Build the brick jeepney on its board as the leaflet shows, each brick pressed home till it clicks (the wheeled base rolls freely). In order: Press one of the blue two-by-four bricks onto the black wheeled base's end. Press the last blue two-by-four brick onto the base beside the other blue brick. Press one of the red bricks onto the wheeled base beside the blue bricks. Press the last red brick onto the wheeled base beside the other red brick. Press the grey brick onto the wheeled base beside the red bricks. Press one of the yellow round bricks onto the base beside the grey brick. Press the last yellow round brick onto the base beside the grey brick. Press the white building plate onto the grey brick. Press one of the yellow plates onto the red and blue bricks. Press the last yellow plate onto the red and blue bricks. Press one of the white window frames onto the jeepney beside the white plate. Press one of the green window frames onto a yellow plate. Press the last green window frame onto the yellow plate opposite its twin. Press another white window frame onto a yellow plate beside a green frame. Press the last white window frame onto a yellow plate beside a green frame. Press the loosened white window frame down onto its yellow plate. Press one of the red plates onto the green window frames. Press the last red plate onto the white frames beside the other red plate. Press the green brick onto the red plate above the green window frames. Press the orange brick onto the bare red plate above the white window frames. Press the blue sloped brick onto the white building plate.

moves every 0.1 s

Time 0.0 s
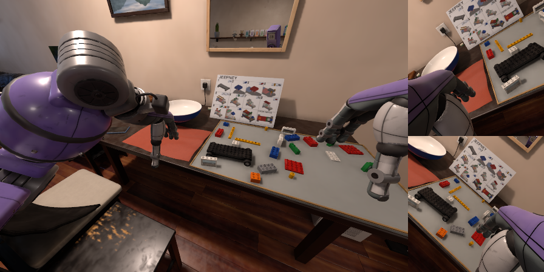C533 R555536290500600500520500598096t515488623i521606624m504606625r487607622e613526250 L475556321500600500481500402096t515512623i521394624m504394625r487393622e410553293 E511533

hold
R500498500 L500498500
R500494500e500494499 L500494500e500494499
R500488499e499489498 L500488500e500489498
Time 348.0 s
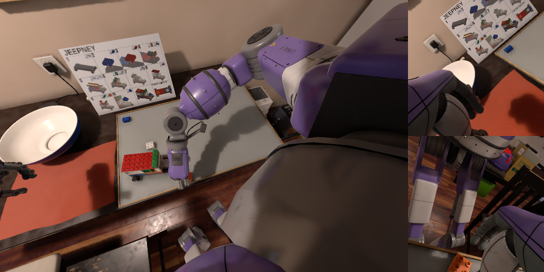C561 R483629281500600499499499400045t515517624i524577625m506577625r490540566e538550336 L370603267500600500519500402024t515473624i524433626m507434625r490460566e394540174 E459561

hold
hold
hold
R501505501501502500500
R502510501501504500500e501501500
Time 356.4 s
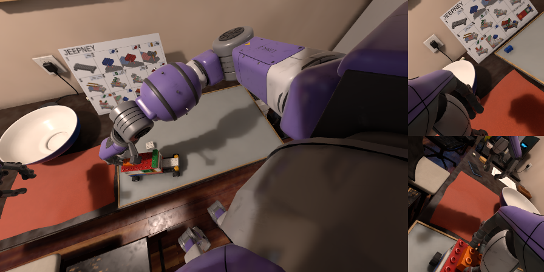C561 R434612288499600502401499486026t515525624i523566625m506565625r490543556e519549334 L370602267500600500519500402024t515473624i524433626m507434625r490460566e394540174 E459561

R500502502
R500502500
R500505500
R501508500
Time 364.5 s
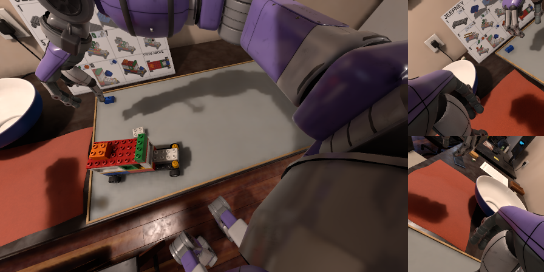C561 R424567315500600501402500480045t515517625i524577625m506577626r490540566e520529334 L379557258500600500520500402024t515473624i524433626m507434625r490460566e398527164 E459561

R479515542
R479517543500499500500
R479520541500498500500
R480521538
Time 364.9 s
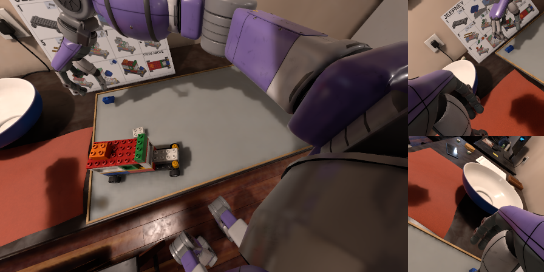C561 R415574333500600500403500477045t515517625i524577625m506577626r490540566e511533330 L379557258500600500520500402024t515473624i524433626m507434625r490460566e398527164 E459561

R483523532501499500500
R487524525501499500500
R492523516
R496520509
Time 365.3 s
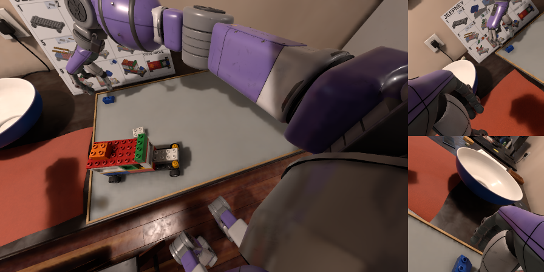C561 R410584343501600500403501476045t515517625i524577625m506577626r490540566e501537325 L379557258500600500520500402024t515473624i524433626m507434625r490460566e398527164 E459561

R498511503
hold
hold
R500500501
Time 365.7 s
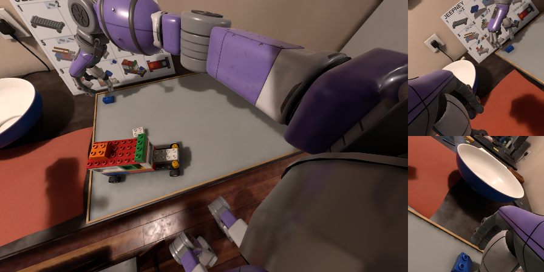C561 R410586343500600500403500476045t515517625i524577625m506577626r490540566e500538324 L379557258500600500520500402024t515473624i524433626m507434625r490460566e398527164 E459561

hold
hold
hold
R500510499
R499519499
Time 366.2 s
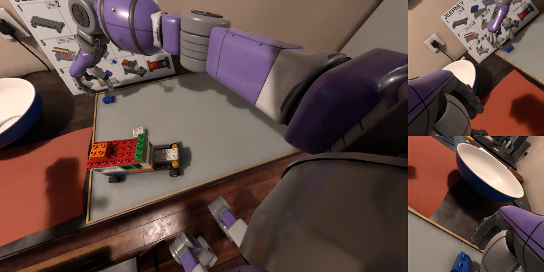C561 R409587343500600500403500477045t515517625i524577625m506577626r490540566e500538324 L379557258500600500520500402024t515473624i524433626m507434625r490460566e398527164 E459561

R499521499499499500500e497507496
R500515500
R500510500
R500507499
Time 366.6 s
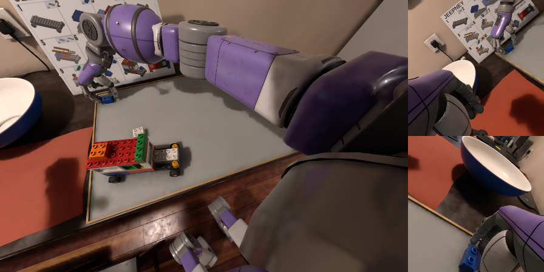C561 R409594343500600500403500476045t515517625i524577625m506577626r490540566e499541322 L379557258500600500520500402024t515473624i524433626m507434625r490460566e398527164 E459561

R500504500
hold
hold
R500500500
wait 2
Rt500506500i500495500m500495500
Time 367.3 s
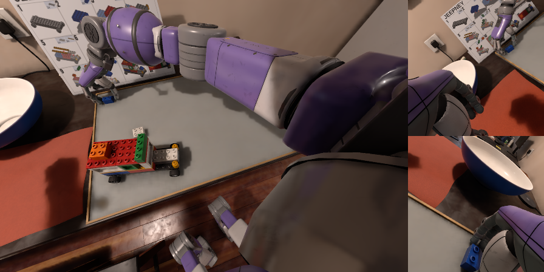C561 R409595343500600500403500476045t515517625i524577625m506577626r490540566e499542322 L379557258500600500520500402024t515473624i524433626m507434625r490460566e398527164 E459561

hold
Rt500505500i500495500m500495500
Rt500504500i500495500m500494500
Rt500504500i500495500m500494500
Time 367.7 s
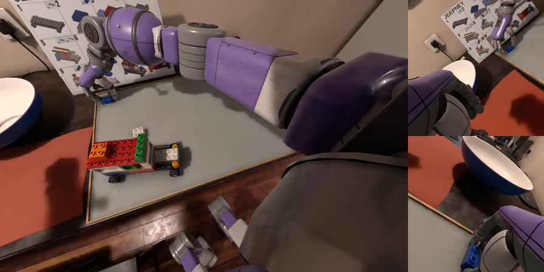C561 R409595343500600500403500476031t515524625i524570625m506569626r490540566e499542322 L379557258500600500520500402024t515473624i524433626m507434625r490460566e398527164 E459561

Rt500504500i500495500m500494500
Rt499500500i500498500m500499500
Rt500506498m500497498
Rt501512497i499496499m500495498r500500497
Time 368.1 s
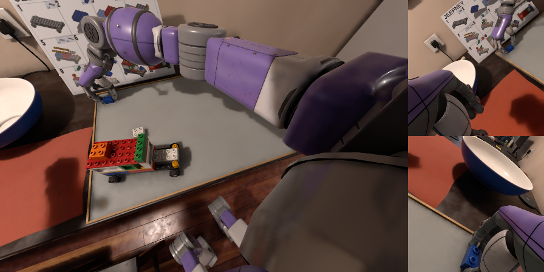C561 R409595343500600500403500476028t515524624i524568626m506568625r490540566e499541322 L379557258500600500520500402024t515473624i524433626m507434625r490460566e398527164 E459561

Rt501516496i499494498m500493497
R500497500r500500497
R500491500i499493498m499492497r500500497
R500485500
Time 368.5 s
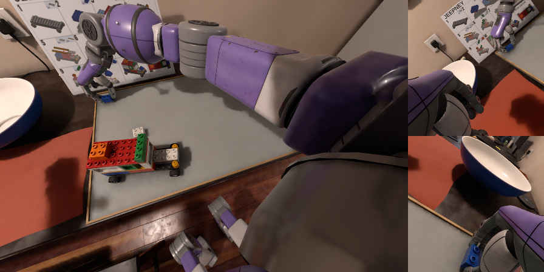C561 R409593343500600500403500476027t515525624i524568625m506567625r490540562e499541322 L379557258500600500520500402024t515473624i524433626m507434625r490460566e398527164 E459561

R500480500r500500497
R500483499
R500491500m500493498r500501497
hold
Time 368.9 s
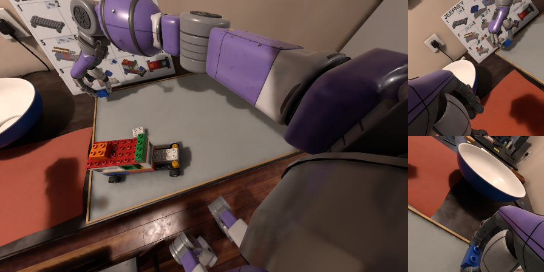C561 R409587343500600500403500476027t515525624i524568625m506567625r490541558e500538324 L379557258500600500520500402024t515473624i524433626m507434625r490460566e398527164 E459561

hold
Rr500501498
R500498500 L500498500
R500493500e501492500 L500493500e500495500
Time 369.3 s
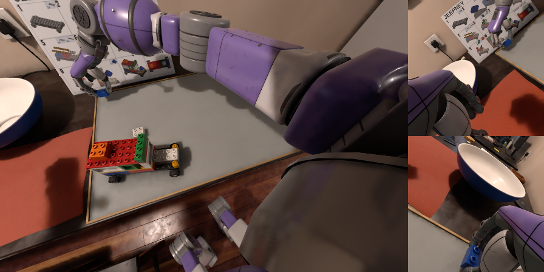C561 R409587343500600500403500476027t515525624i524568625m506567625r490542556e500538324 L379557258500600500520500402024t515473624i524433626m507434625r490460566e398527164 E459561

R500485500501500501500e501485499 L500486500e501488500
R500478500e500479496 L500479500e501482500
R500474500e498475495 L501475500e501478501
R500473500e497475495 L500473500e500478501
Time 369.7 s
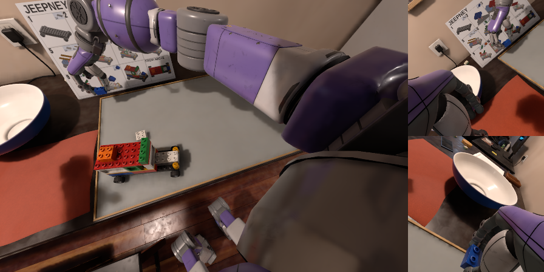C561 R408585344499600500403499476027t515525624i524568625m506567625r490542556e499538324 L378555259500600500520500402024t515473624i524433626m507434625r490460566e397529166 E459561

R500475500e498477495 L500475500e501480501
R500478500e497477495 L500478500e501480500
R500479500e497478495 L500479500e501480500
R499478500e497478495 L500478500501500501500e501480500
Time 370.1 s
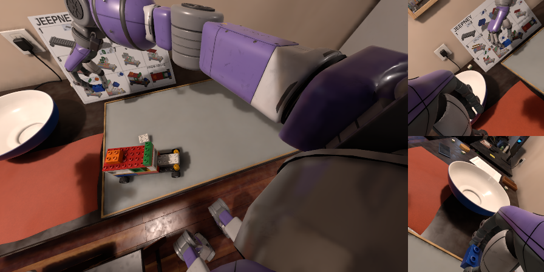C561 R407583346499600500403499476027t515525624i524568625m506567625r490542556e496536323 L376554260500600500520500402024t515473624i524433626m507434625r490460566e396528167 E459561

R500482500e497481495 L500482500e501483500
R500482500e497481494 L500483500500500500500e501482500
R500481500e497480494 L500481500e501480501
R500481500e497479493 L499479500e501480501
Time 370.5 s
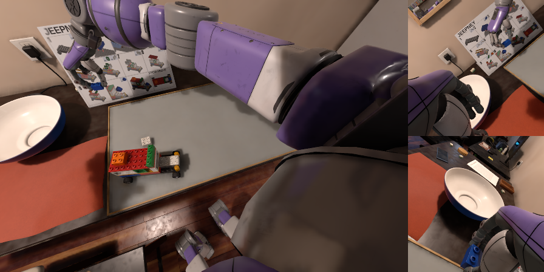C561 R406583347499600500403499476027t515525624i524568625m506567625r490542556e494536322 L375553262499600501520501402024t515473624i524433626m507434625r490460566e395528169 E459561

R500482500e496479492 L500482500e501481500
R500483500e495479491 L500484500e501482500
R500486500e493480489 L500485500e502481500
R500490499e489480484 L500488501e502480499
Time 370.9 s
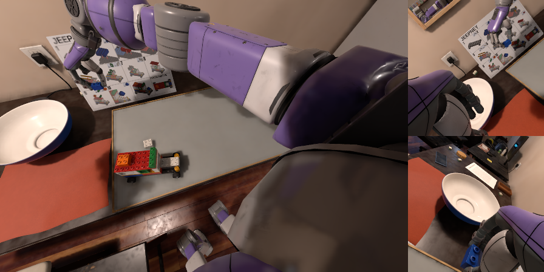C561 R404585349499600500403499476027t515525624i524568625m506567625r490542556e490535320 L374555264499600501520501402024t515473624i524433626m507434625r490460566e394529171 E459561

R501498499e490488488 L500496500e501488500
Re495497495 L500501500499500499500
R500503500500501499500e498503501
Re499499502
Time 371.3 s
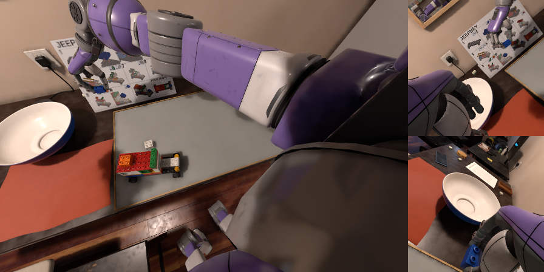C561 R404588349500600500403500476027t515525624i524568625m506567625r490542556e487535317 L373558264500600500520500402024t515473624i524433626m507434625r490460566e394529171 E459561

R500498501500500500500
hold
R503498498500503500500
R508499493500507500500
